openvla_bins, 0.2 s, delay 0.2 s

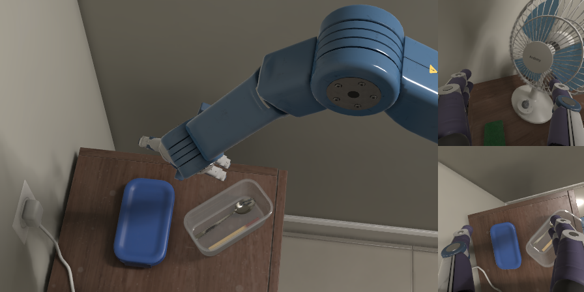R -61 18 1282, -10 7 99, 94 33 7, 126, tips 0 -75 146, 12 74 147, -12 74 147. L -35 497 923, -84 -32 43, 50 -76 42, 126, tips 0 75 145, 12 -74 147, -12 -74 147. Camera 1304, 1 -47 -88

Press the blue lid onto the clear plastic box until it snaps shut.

109 142 136 146 124 92 255 128 128 128 128 128 128 128 128 128 128 128 128 128 128 128 255 128 128 128 128 128 128 128 128 128
